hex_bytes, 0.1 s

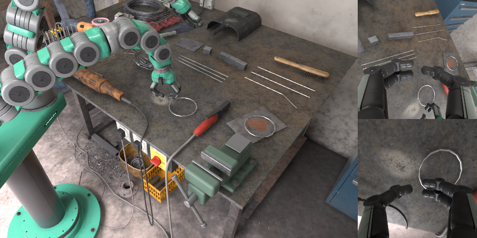R -49 784 929, 9 99 5, 97 -8 -21, 16, tips 0 -17 129, 12 16 131, -12 16 131. L 84 564 1129, 65 76 3, 39 -29 -87, 13, tips 0 16 129, 12 -14 131, -12 -15 131. Camera 1716, 0 70 71, 100 0 0

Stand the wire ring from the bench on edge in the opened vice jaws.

7D88137FF7FD7F7748DEE800800800800800800800800800800800800800800800E4E800800800800800800800800800
